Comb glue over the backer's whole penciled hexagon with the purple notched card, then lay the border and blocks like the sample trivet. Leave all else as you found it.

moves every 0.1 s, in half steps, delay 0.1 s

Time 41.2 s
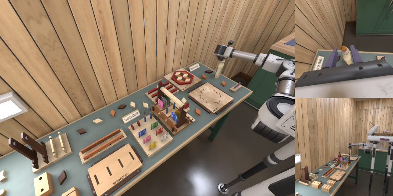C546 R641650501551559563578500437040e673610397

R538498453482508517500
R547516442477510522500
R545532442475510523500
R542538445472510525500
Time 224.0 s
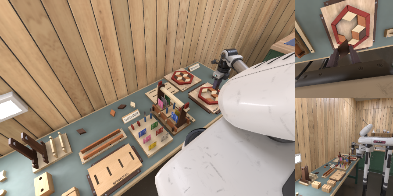C546 R607670431500600500581500559033e615617340

R517612516500502500500
R505584507
R499556504
R498528502
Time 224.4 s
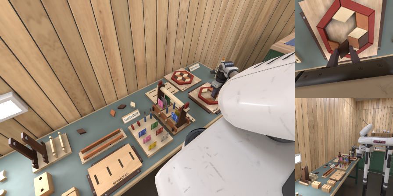C546 R610687433500600500581500558033e615625342

hold
hold
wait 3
R500498502
hold
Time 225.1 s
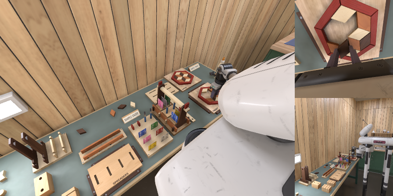C546 R610689433500600500581500558033e614626342

hold
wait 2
R500504498
R500510498
R500514500
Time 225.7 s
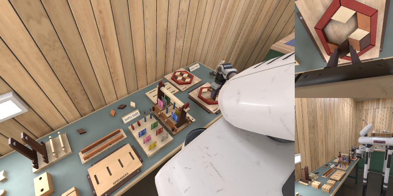C546 R610689433500600500581500558033e615626342

R500514500
R500512500
R502512498
R503512496
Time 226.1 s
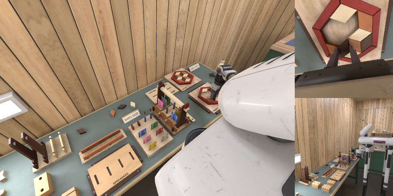C546 R610692433500600500581500558033e614628342

R502510498
R500506500
R498502502500500500510
R498500502500500498506
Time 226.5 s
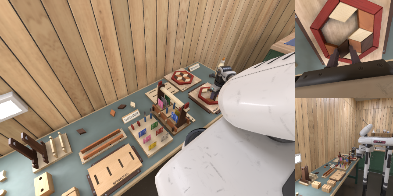C546 R610693433499600500582500558033e615628342

hold
hold
hold
hold
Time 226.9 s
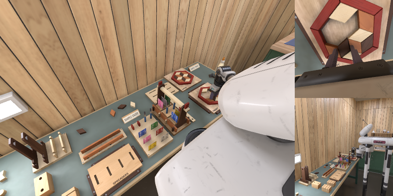C546 R610693433500600500582500558039e615628342

R500500502
R497498504
R497496504500500500461
hold
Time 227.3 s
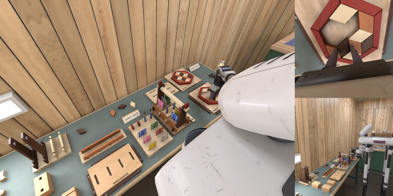C546 R609693433500600500581500558025e614628343

hold
hold
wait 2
R500504500
R500508500
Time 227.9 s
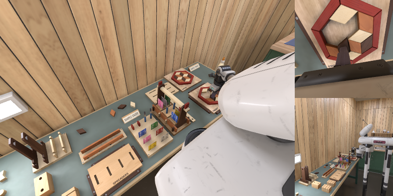C546 R609693433500600500581500558000e614628343

R500510500
R503506496
R506506493
R508506489
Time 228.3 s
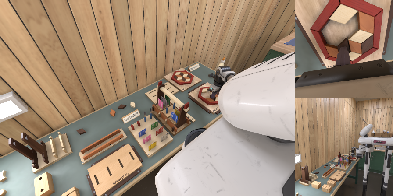C546 R610693433500600501581500558000e614628342

R508506489
hold
R503506495
hold
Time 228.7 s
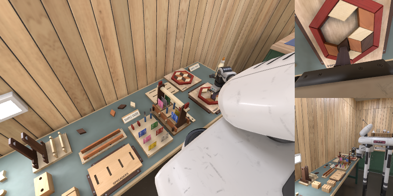C546 R610693432500600501581499558000e615628341

hold
R503488496
R501468496498498500540
R496434497500496500540
R489408496500494500540
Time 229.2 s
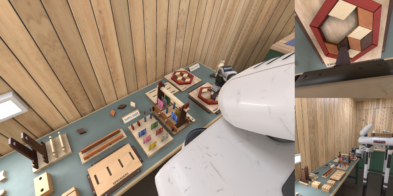C546 R611690431500600500581500559000e615625341

R475382495500492500540
R457372491500488502540
R438372485500486502539
R422380480500486500500
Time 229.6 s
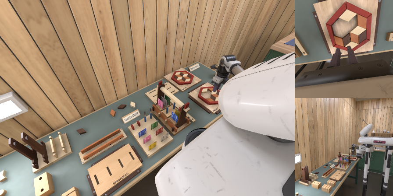C546 R605667430500600500577500564036e615613339

R405394474500484500500
R392406471500482500500
R382422469500482502500
R374434468500482502500
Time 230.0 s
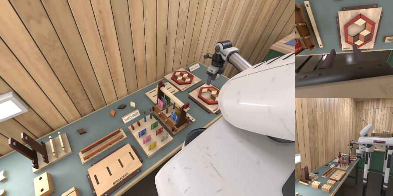C546 R585646424500600501569499572054e612602339

R368446464498482502500e477474522
R365454464498480500500
R362464465500480500500
R360472465500478500500
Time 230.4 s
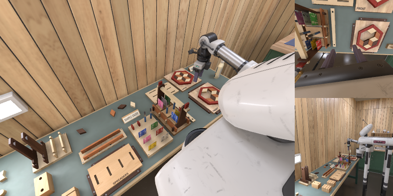C546 R559635417501600500559499581054e607597344

R359482462500478502500
R359486462500478502500
R359492462500478502500
R359496462500476500500
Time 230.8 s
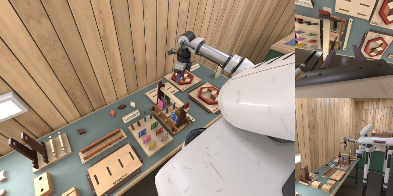C546 R532632409500600501547499588054e597593353

R359502462500476500500
R357506462500476502500
R357510462500478502500
R359514462500478500500
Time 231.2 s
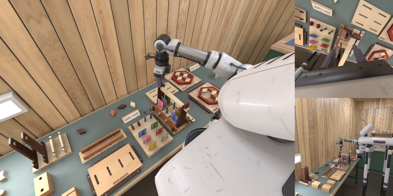C546 R503632401500600500531500595054e582590364

R361518463500476500500
R360520465500476502500
R361526463500478502500
R361530463500478502500
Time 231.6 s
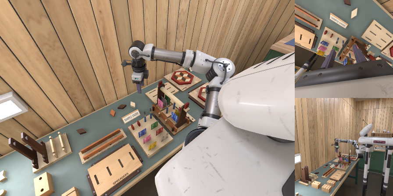C546 R472636393500600500514500599054e560590374

R361534463500478500500
R363536463500478500500
R365540464502478500500
R367544464502480502500
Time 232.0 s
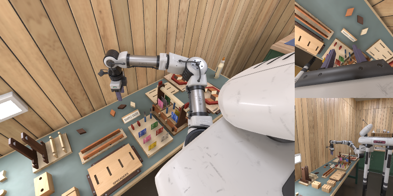C546 R448643386501600500501500600054e534593378

R368548466502480502500
R368554466500480502500
R370560467500482500500
R372566465500484500500
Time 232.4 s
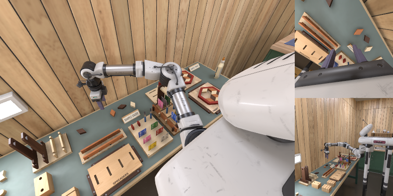C546 R418654378501600500485500599054e509600376

R378572468502484502500
R382578469502484502500
R391590473502486502500
R401598475500486500500
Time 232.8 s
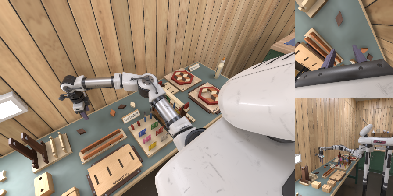C546 R395669370500600500475500597054e485611367

R424602484500488500500
R447596489502492502500
R474576499502496502500
R489554502
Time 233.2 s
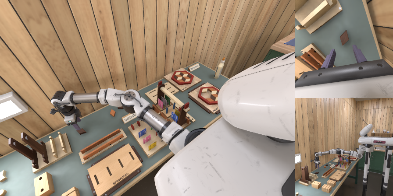C546 R383686367500600500469500595054e473622358

R497526504
hold
R502500502
hold
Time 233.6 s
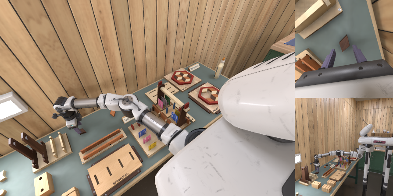C546 R382691368500600500468500595054e472624357

hold
R500500500500498500500
R498500500
R496506501500498500500
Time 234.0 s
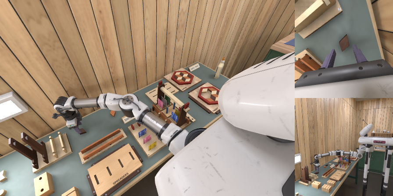C546 R382691368500600500468500595054e472624357

R492516500500498500500
R492530500500494500500
R494538501500494500500
R498536502500496500500
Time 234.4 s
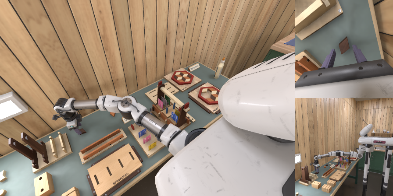C546 R381696368500600500465500594054e470627355

R500526500
R500514500
hold
hold
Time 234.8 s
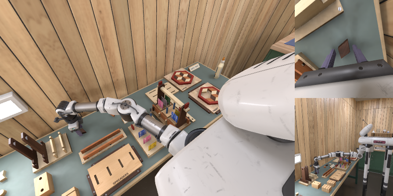C546 R381700368500600500464500593054e470629355

R500500500500500500472
hold
hold
hold
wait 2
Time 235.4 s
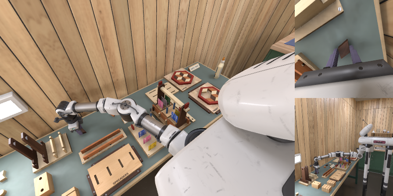C546 R381700368500600500464500593033e470629355

R500496500
R500482500
R500466500
R502456500500500500490
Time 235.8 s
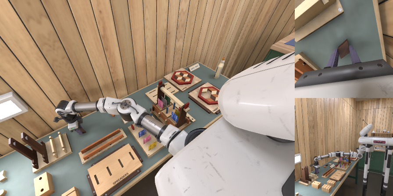C546 R381695368500600500464500593033e470628355

R500456500
R500472500
hold
hold
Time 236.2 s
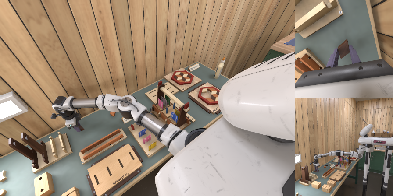C546 R381691368500600500464500593033e471625356

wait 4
R502482500
R506462501500502500500
R519434506500506500500
R536416512500508500500
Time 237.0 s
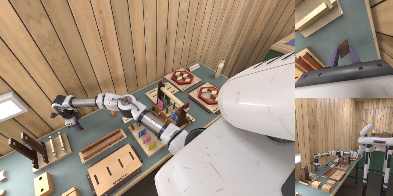C546 R382686368500600500465500594033e472621357

R563400523500510500500
R584398528500512500500
R603402534498516500500
R613412538498518500500
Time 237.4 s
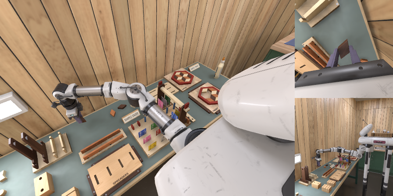C546 R398664373499600501473499596033e489608369

R620422541498518498500
R622428540498518498500
R626434541498520500500
R628440543498522500500
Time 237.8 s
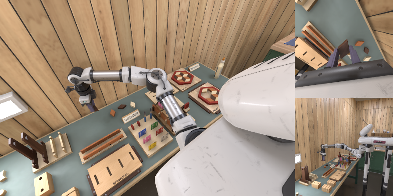C546 R419651380500600501484499599033e512598377

R632446544498522500500
R634450544500522498500
R636454545500522498500
R636458545498524500500
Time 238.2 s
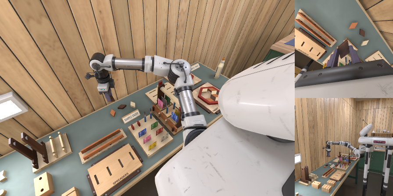C546 R445641389500600501499499600033e537592378

R637462547498524500500
R637466547498524500500
R637470547500524500500
R640474545500526500500
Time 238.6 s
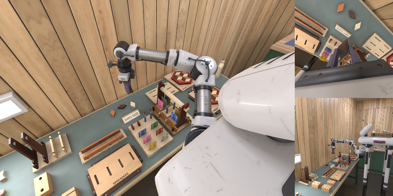C546 R475633399499600500518500598033e561589373

R642480546500526498500
R640484545498526498500
R639490547498524498500
R640494545500524500500
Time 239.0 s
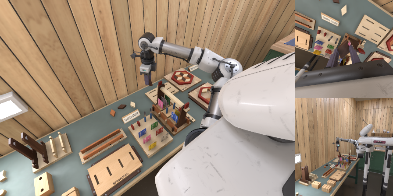C546 R499629407500600500533500594033e580589365

R642498546500526500500
R642502546500526500500
R640510545500524498500
R640518545500522498500
